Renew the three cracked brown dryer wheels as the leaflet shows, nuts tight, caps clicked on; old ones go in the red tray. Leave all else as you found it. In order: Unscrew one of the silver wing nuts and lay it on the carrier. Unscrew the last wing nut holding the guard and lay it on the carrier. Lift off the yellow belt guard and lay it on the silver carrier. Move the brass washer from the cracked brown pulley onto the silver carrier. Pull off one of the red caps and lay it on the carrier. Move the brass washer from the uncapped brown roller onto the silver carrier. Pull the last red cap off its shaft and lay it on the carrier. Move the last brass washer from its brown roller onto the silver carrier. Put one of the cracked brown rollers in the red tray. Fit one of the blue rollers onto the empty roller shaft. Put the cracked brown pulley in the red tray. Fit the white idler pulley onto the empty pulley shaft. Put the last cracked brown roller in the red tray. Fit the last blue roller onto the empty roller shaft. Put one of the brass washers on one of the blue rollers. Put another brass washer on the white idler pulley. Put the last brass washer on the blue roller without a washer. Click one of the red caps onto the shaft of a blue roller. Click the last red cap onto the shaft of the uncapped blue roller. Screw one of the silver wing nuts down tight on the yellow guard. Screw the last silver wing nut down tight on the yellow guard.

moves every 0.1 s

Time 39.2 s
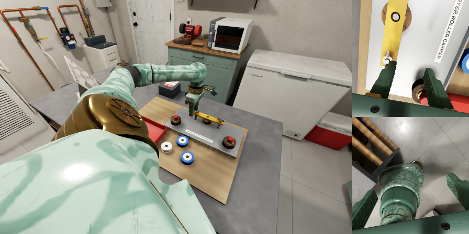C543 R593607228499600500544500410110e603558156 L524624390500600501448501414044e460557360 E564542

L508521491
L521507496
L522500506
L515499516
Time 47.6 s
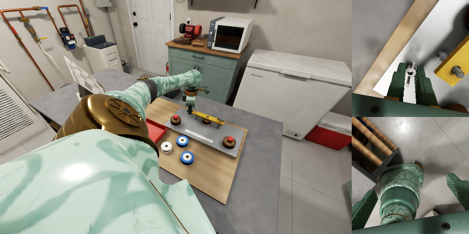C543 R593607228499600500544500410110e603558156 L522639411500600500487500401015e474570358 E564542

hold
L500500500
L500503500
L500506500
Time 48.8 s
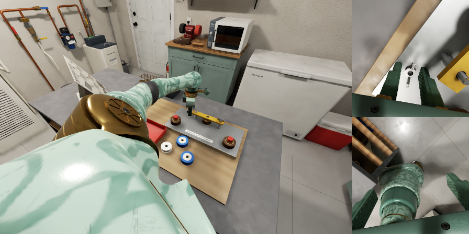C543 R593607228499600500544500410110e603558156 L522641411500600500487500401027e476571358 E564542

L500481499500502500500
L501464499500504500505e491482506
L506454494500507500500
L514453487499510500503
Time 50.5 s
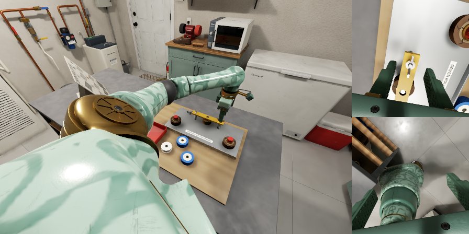C543 R593607228499600500544500410110e603558156 L559623381500600500448500415044e491569357 E564542

hold
L490494486
L482493473
L483509474
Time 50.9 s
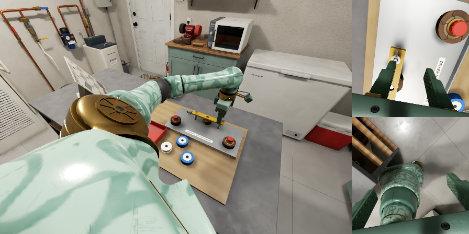C543 R593607228499600500544500410110e603558156 L555622374500600501448501414044e485568358 E564542

L492526483
L508521490
L521507495
L522500505
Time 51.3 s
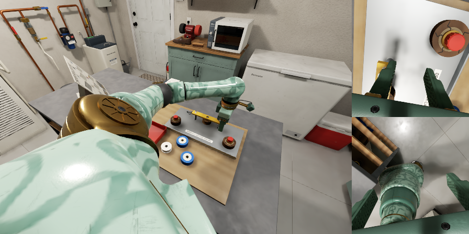C543 R593607228499600500544500410110e603558156 L558629371500600500448500414044e487572356 E564542

L515499516
L501499523
L487500525
L475500518
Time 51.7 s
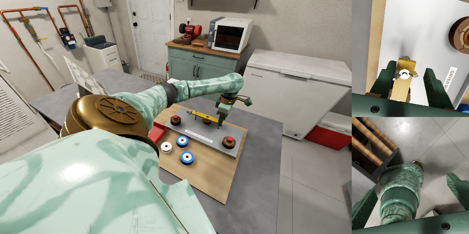C543 R593608228499600500544500410110e602558156 L558629380500600500448499415044e491572356 E564542

L470499507
L475499492
L485500481500499500500
L500500475
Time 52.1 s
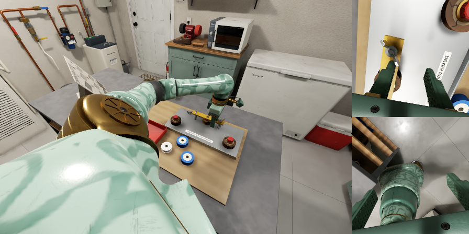C543 R593607228499600500544500410110e603558156 L549629376500600501449501414045e480570358 E564542

L513500474
L524499482
L529499494
L525499507
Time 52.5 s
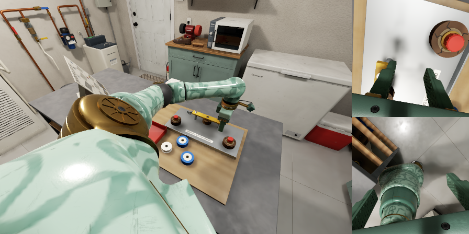C543 R593607228499600500544500410110e603558156 L559629371500600500449500414044e487572357 E564542

L514499519
L499499524
L485500524
L474500517
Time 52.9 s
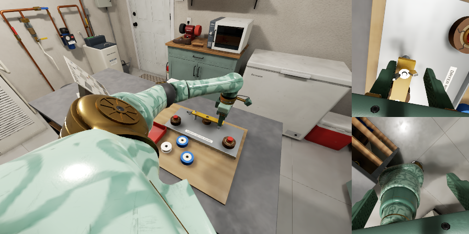C543 R593607228499600500544500410110e602558156 L559629379500600499449499414044e490572356 E564542

L470500506
L476500491
L486500480
L501499475
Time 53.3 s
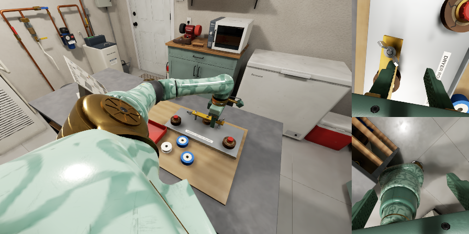C543 R593607228499600500544500410110e603558156 L549629377500600500449501414045e480570358 E564542

L515499475
L526499483
L530500494
L524500509
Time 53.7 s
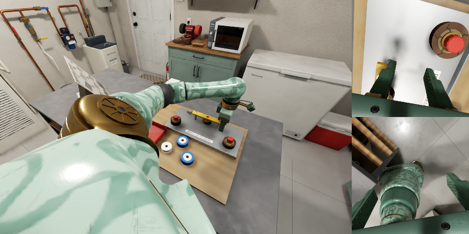C543 R593607228499600500544500410110e603558156 L560629371500600500449500414044e488572356 E564542

L512499520
L497499525
L484499524
L474499515
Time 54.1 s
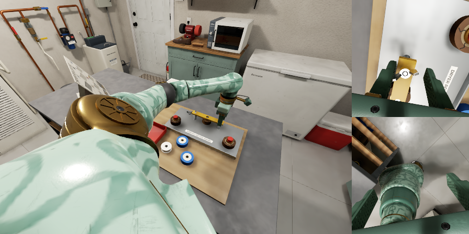C543 R593608228499600500544500410110e602558156 L557629380500600500449500414044e490572356 E564542

L470499504
L476500490
L487500479
L503500474
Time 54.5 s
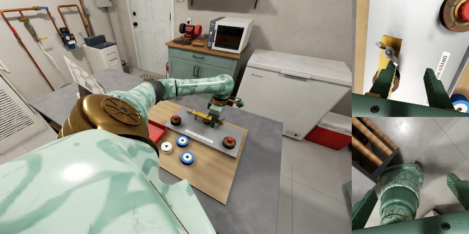C543 R593607228499600500544500410110e603558156 L549629377500600500449501414045e479570358 E564542

L517500476
L526499485
L529499496
L523499509
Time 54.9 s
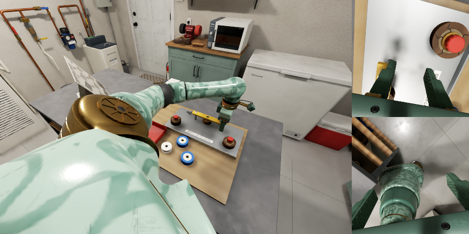C543 R593607228499600500544500410110e603558156 L560629371500600500449500414044e488572356 E564542

L512499521
L496499525
L483500524
L473500515
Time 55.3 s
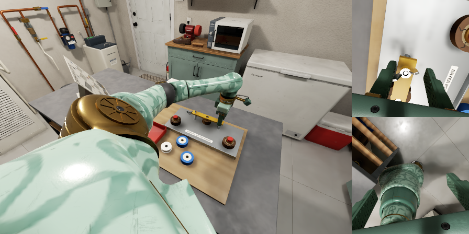C543 R593608228499600500544500410110e602558156 L558629380500600500449500414044e490572356 E564542

L470500503
L477500488
L488500478
L504499474
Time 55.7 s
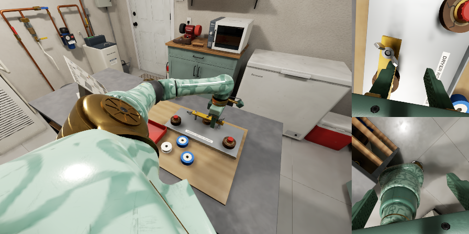C543 R593607228499600500544500410110e603558156 L549629375500600501449501414045e479570358 E564542

L518499476
L527499486
L529500497
L522499511
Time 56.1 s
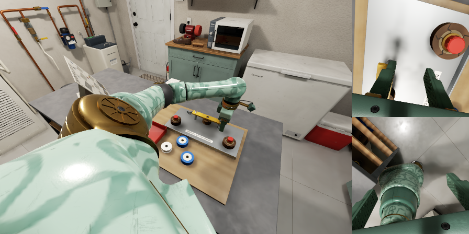C543 R593607228499600500544500410110e603558156 L560629371500600500449500414044e488572356 E564542

L510499522
L494500525
L481500522
L474499511
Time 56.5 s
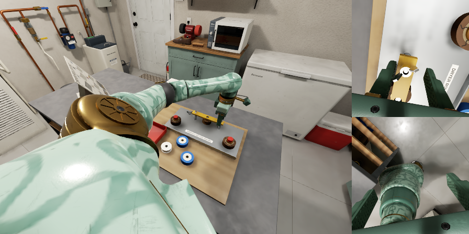C543 R593607228499600500544500410110e603558156 L556629381500600500449500414044e490572356 E564542

L476499501500500500495
L499498500500500500500
L522498503
L521499502
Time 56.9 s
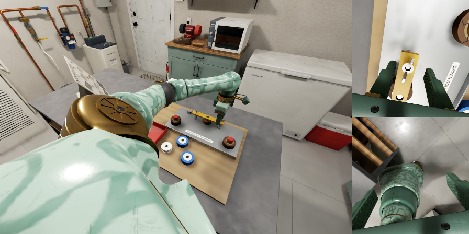C543 R593607228499600500544500410110e603558156 L557628381500600499449499414044e490571356 E564542

hold
L500498500
hold
hold
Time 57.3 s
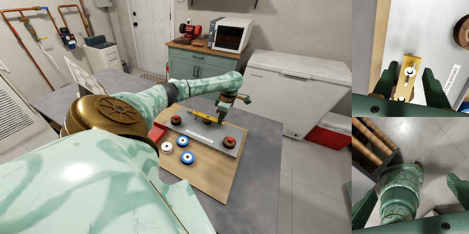C543 R593607228499600500544500410110e603558156 L559628381500600500449500414039e492571356 E564542

hold
L499500500500509500491
L499500500500516500500
L499500500500512500500
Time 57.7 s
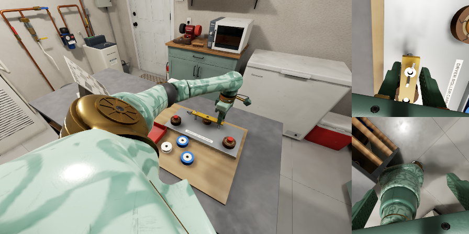C543 R593607228499600500544500410110e603558156 L559628381500600500437500422030e492572356 E564542

hold
hold
L500499500501500499469
hold
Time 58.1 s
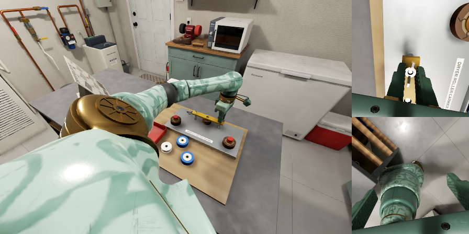C543 R593607228499600500544500410110e603558156 L559628381500600500436501423015e491572356 E564542

L500500500500500500500
hold
L500497499
L499487500
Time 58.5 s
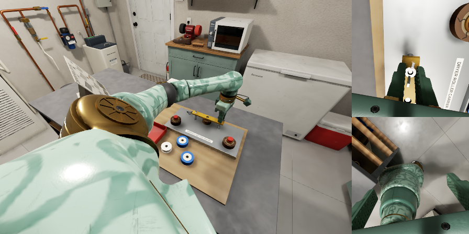C543 R593607228499600500544500410110e603558156 L559628381500600500436500423015e491572356 E564542

L502478500500498500500
L515483500500489500500
L529496500500479500500
L529519500500474500500
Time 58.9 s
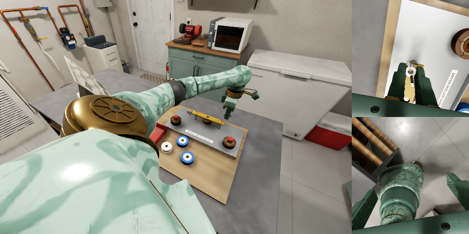C543 R593607228499600500544500410110e603558156 L567623382500600500454500411014e498569355 E564542

L522537500500472500500
L511541500500475500500
L504534500501480500500
L501520500501488499500
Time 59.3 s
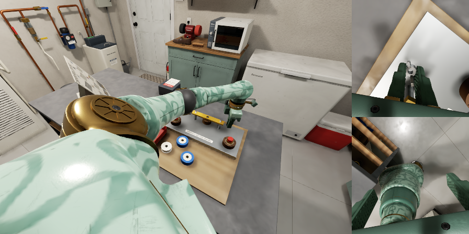C543 R593607228499600500544500410110e603558156 L571639382499600500486500401014e508574349 E564542

L500507500
hold
hold
L499503500
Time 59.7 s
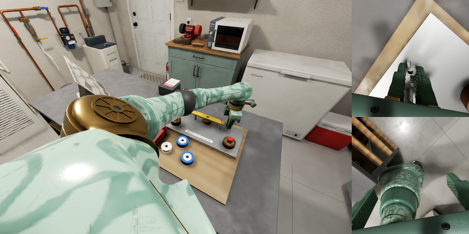C543 R593607228499600500544500410110e603558156 L571640382500600500487500401014e508575349 E564542

L498507500
L499506500
L500504500500500500513
hold
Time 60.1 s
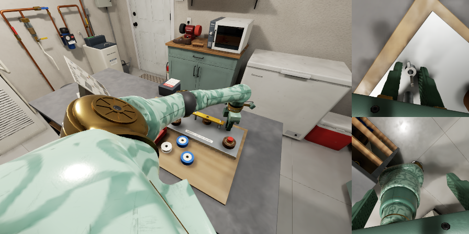C543 R593607228499600500544500410110e603558156 L571642382500600500487500401027e508575348 E564542

hold
hold
L499498500
L499485500500502500500
L498470500500504500504
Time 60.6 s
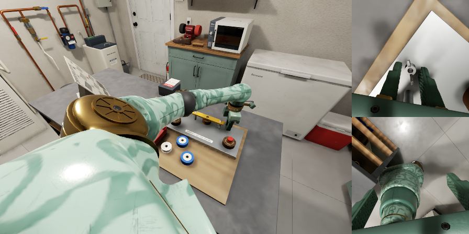C543 R593608228499600500544500410110e602558156 L571640382500600500486500401027e507575349 E564542

L492460502500508500500
L483459505500512500504
L471470509500513500500
L460483512499514500503
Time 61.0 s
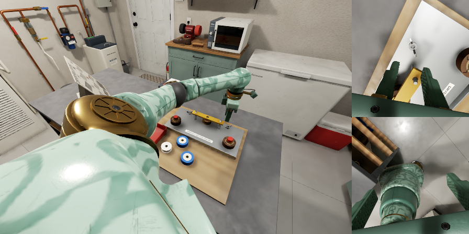C543 R593608228499600500544500410110e602558156 L564624384501600501471501404035e497570355 E564542

L455494514499514501500
L455501514500513501500
L465510511500512500500
L478516507499509500500
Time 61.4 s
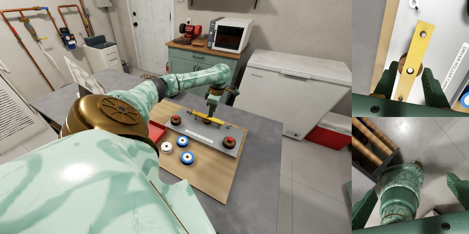C543 R593607228499600500544500410110e603558156 L546624390500600501452501412038e481568359 E564542

L490512503499505500500
L497504500500502500503
L499500499
hold
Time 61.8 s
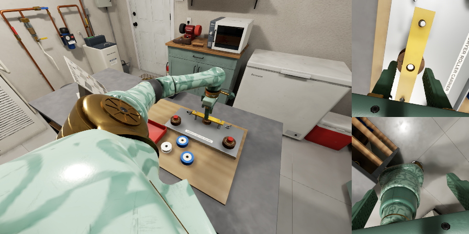C543 R593607228499600500544500410110e603558156 L544628390500600500448500415041e479569358 E564542

hold
hold
L500504500
L500509500
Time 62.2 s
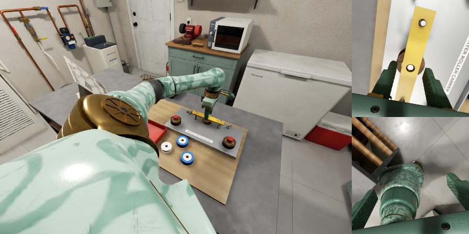C543 R593607228499600500544500410110e603558156 L544629391500600500448500414041e479570358 E564542

L500509500
L499506500
L499503499
hold
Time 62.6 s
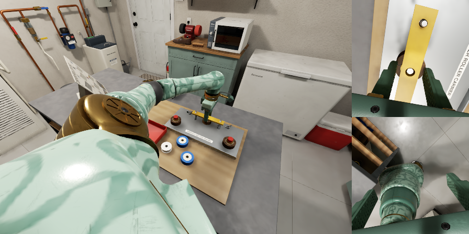C543 R593607228499600500544500410110e603558156 L544632390500600500448500415041e479571358 E564542

L500499500
L500499500500500501460
hold
hold
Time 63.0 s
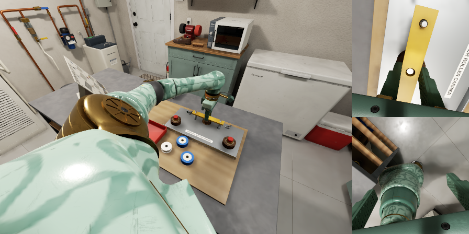C543 R593607228499600500544500410110e603558156 L544631390500600500448500415027e480571358 E564542

hold
L499498500
L499488500
L499478498
L493477488
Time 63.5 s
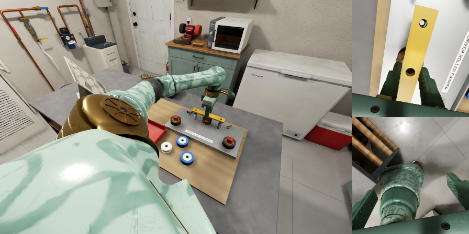C543 R593607228499600500544500410110e603558156 L543625389500600500448500414027e479569358 E564542

L486482477
L480495468
L477508463
L479522465
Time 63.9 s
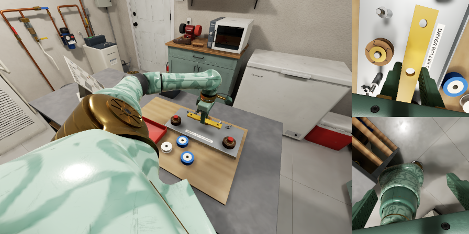C543 R593607228499600500544500410110e603558156 L535625376500600501448501414027e466564360 E564542

L483532472
L490534483499499500500
L495530492
L498517497
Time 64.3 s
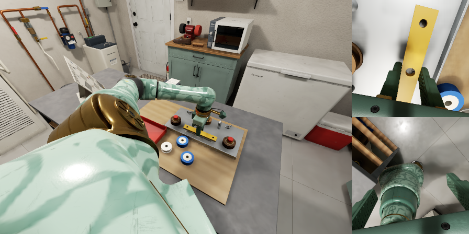C543 R593607228499600500544500410110e603558156 L531639369499600500449499414027e462567358 E564542

L499505499
hold
hold
L500502500
L500505500
